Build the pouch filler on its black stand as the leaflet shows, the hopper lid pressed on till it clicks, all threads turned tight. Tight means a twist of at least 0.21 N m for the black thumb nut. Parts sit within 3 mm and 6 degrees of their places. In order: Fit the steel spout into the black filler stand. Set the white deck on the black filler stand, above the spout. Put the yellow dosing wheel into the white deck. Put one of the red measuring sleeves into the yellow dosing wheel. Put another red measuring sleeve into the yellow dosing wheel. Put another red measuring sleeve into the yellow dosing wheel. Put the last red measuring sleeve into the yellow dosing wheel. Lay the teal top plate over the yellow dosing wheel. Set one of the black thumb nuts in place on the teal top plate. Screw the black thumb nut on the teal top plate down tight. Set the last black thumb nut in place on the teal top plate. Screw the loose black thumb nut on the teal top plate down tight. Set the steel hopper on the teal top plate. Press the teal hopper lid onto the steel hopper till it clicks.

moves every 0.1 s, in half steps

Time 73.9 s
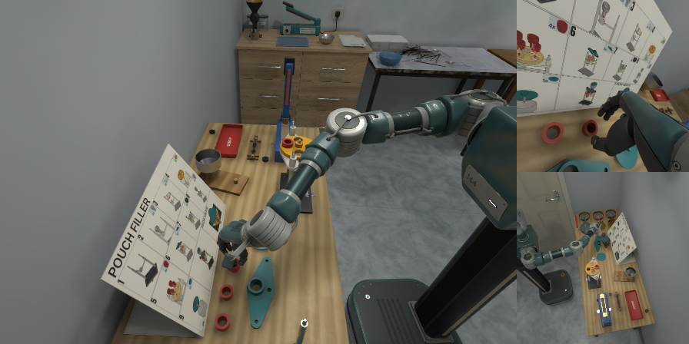C540 R484663356500600500427500568037t515521625i524573625m507573625r490541566l478539559e555594401

hold
hold
hold
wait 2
R502498501
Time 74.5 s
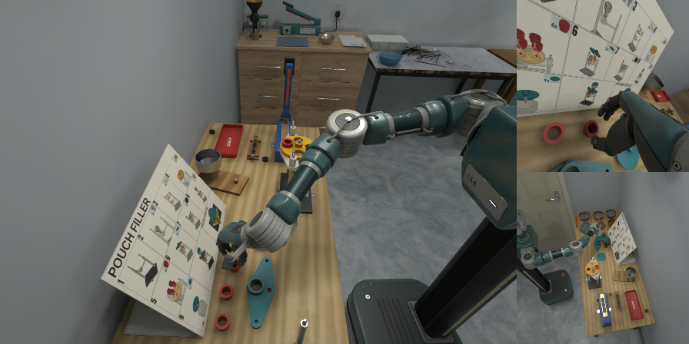C540 R484663356500600500427500568037t515521625i524573625m507573625r490541566l478539559e555594400

hold
hold
hold
R502508500t500496499i500504500m500505500e503520497
R502520500e505532495
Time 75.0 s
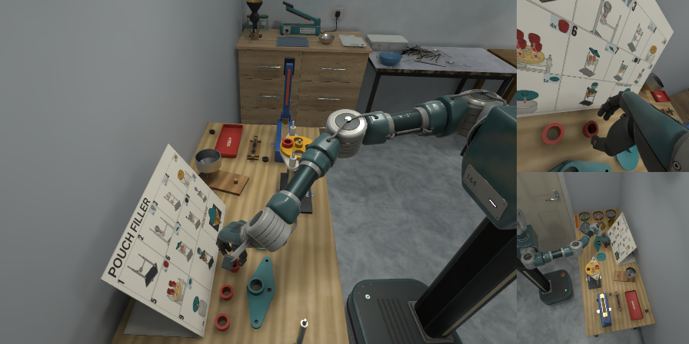C540 R484663356500600500426500568039t515520625i524574625m507574625r490541566l478539559e555595401

R502536501t500496500e506540492
R502542501e508542490
R502538501e507538488
R502526500e508528490
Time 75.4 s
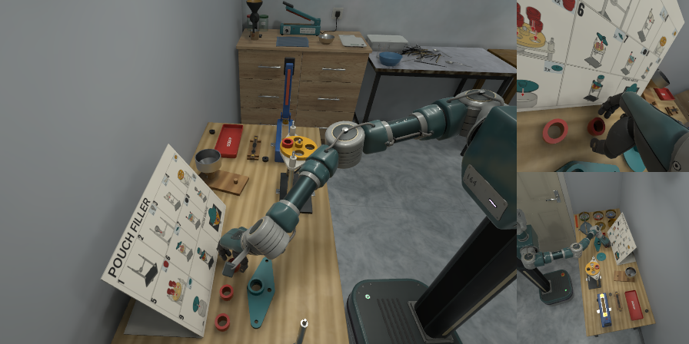C540 R484671356500600500427500568046t515516624i524577625m507578625r490541566l478539559e557603400

R502512500
hold
hold
Rt500504500i500497500m500498500
Rt500506500i500495500m500496500
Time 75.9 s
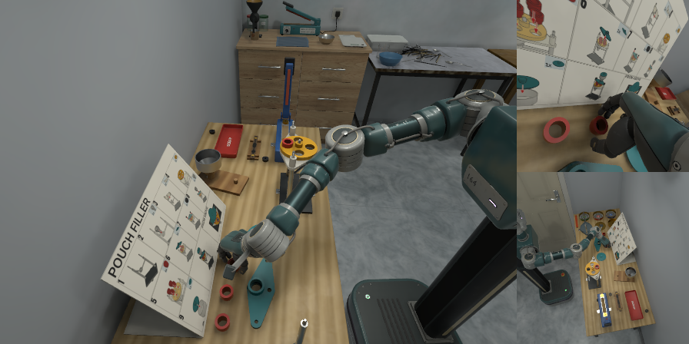C540 R483673356500600500426500568043t515518625i524575625m507577625r490541566l478539559e557605399

Rt500506500i500495500m500496500
Rt500505500i500495500m500496500
Rt500504500i500495500m500496500
Rt500504500i500495500m500496500
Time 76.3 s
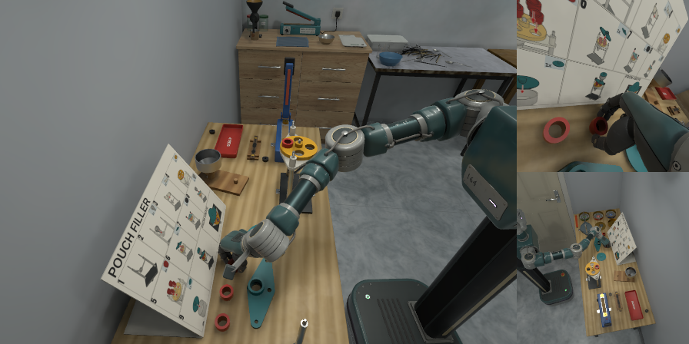C540 R483673356500600500426500568032t515523625i524570626m507571625r490541566l478539559e557605399

Rt499500500i499500500m500496500
Rt500499500m500496501
Rt500503499i499498499m499500500
Rt501510498i500495499m500499499r500500499l501500499
